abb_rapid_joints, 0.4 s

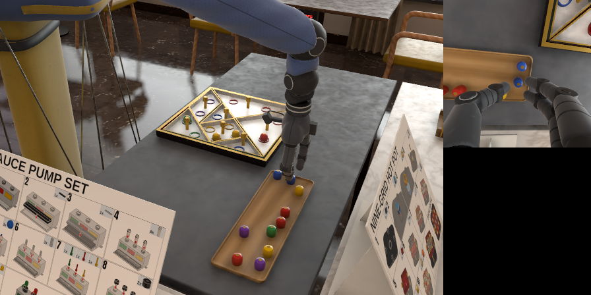R joints 84 59 -112 90 -59 0 51, 741 -505 58, 3 9 -100, 35 93 10, 27, tips 0 -25 177, 15 24 178, -15 24 178. Torso joints 834. Base. Camera 590 -1496 737, -3 85 -53, 100 5 2
MoveAbsJ [84.1,59.3,-111.5,89.8,-59.1,0.3,50.9], vmax, fine, tool0;
g_MoveTo 27.0;
Set_thumb [0.0,-25.5,177.0];
Set_index [15.2,24.2,178.3];
Set_middle [-15.2,23.9,178.2];
Set_torso [833.8];
Set_base [0.0,0.0,0.0];

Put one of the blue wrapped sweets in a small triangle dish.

MoveAbsJ [83.8,59.0,-111.6,89.5,-58.8,0.2,50.4], vmax, fine, tool0;
g_MoveTo 26.7;
Set_thumb [0.0,-25.6,176.9];
Set_index [15.2,24.3,178.2];
Set_middle [-15.2,23.6,178.1];
